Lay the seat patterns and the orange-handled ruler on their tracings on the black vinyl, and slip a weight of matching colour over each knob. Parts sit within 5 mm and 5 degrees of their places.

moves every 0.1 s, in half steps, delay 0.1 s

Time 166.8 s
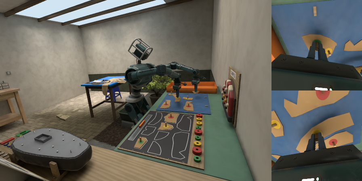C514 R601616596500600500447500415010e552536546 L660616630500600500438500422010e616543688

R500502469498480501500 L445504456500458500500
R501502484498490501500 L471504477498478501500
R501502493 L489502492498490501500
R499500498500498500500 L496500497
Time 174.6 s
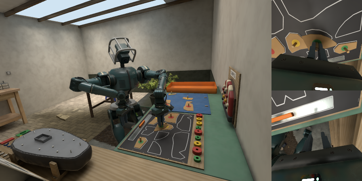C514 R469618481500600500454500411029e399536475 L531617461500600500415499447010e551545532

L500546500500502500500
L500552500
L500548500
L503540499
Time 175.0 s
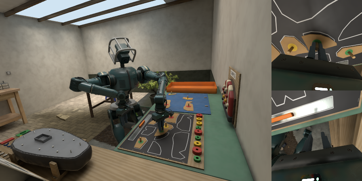C514 R469618481500600500454500411029e399536475 L531627461499600500414499448010e549551531

L500526500
L500514500
hold
hold
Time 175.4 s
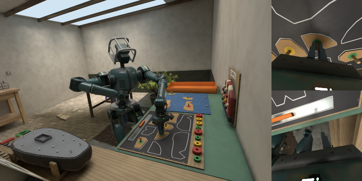C514 R469618481500600500454500411029e399536475 L531632461499600500414499448010e548555531

L500502500
hold
L500502500500500500519
hold
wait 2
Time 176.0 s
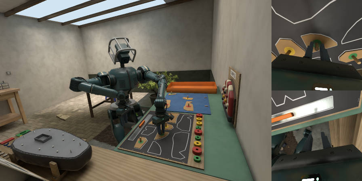C514 R469618481500600500454500411029e399536475 L531633461500600500414500448027e548555531

L500496500
L500476500
R502500501 L502454501500502500500e509466500
R505500507500498500500 L507444504500506500500
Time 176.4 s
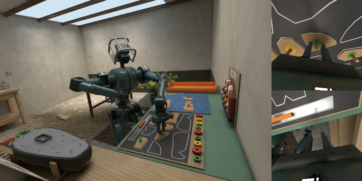C514 R469618481500600500454500411029e399536475 L531629461500600500414499448029e548554531

R514500516500492500500 L518446514500516500500
R536500539500482500500 L542460532500536500500
R556498562500474500500 L567476549500558500500
R568498577500470500500 L583488561500572500500e583474556
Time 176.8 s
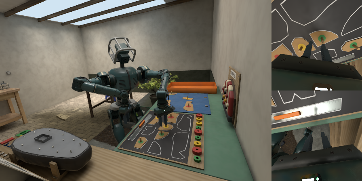C514 R474618487500600500463500407029e404536474 L537619466500600500406500467029e556545535

R573500584500466500500 L589494566500578500500e581480561
R574500587500464500500 L590500569502582501500e577492568
R575498585500464500500 L590502569502582501500e570498572
R571498579500468500500 L584504563500574500500e558500565
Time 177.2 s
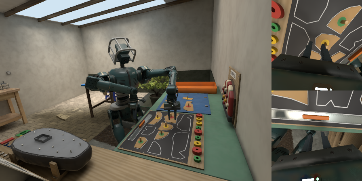C514 R490618505500600500488500401029e426536473 L557618481500600500404500527029e574542549

R562500570501472498500 L573506555501566498500e546504559
R541500547503480499500 L550506538501546498500e528502537
R521500525503490499500 L526504519500524500500
R509500509501496498500 L511502506500510500500
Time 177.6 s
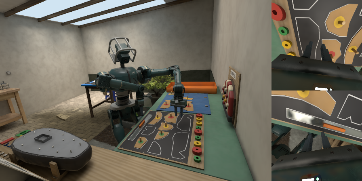C514 R502618518499600500506500400029e445537477 L571619491500600499423500563029e585542561

L502500501
hold
R498500499
hold
B500503506
B500506516
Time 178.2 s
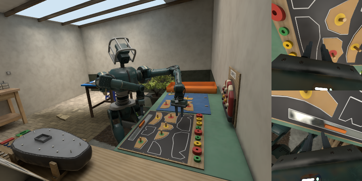C514 R502618519500600500507500400029e446537477 L572619492500600500424500566029e585542562

B501511528
B501515539
B501519549
B501522557
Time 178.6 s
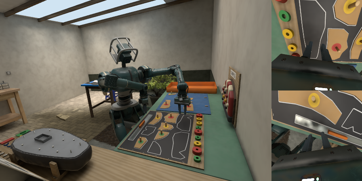C514 R511618524500600500515500401029e459537478 L583619502500600500419501559029e591542574

B501524563
B501527570
B501528574
B501529576
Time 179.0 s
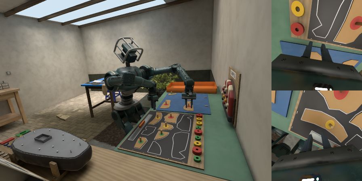C514 R532618539500600500534500406029e489537484 L606619532500600500410501543029e601542604

B500530576
B500529576
B501528573
B501526568
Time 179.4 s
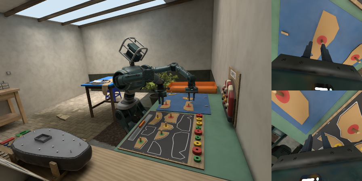C514 R553618564500600500555500417029e524537500 L627619573500600500402500520029e604542642

B501523561
B501520554
B501517545
B501514535
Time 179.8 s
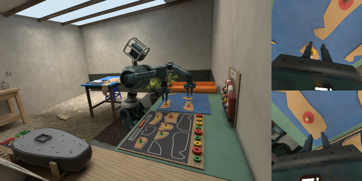C514 R565618586500600500570500429029e549537518 L636619610500600500400500501029e600542673

B501509524
B500504512
hold
hold
